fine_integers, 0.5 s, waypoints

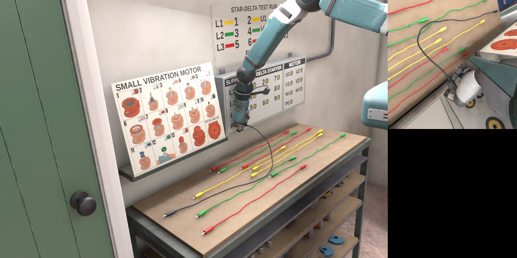R 658 40 1021, 31 -56 -76, -4 80 -60, 0, tips 19 36 105, 19 58 107, 6 45 63. Camera -183 1025 1472, 72 -61 -33, -66 -74 -9
65752,4024,102067,-2065,26990,-8994,28,1895,3610,10533,1899,5780,10749,647,4495,6269

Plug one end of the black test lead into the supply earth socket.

65989,4175,102272,-2195,26781,-8901,0,1898,4719,9961,2044,4682,10145,647,4497,6260
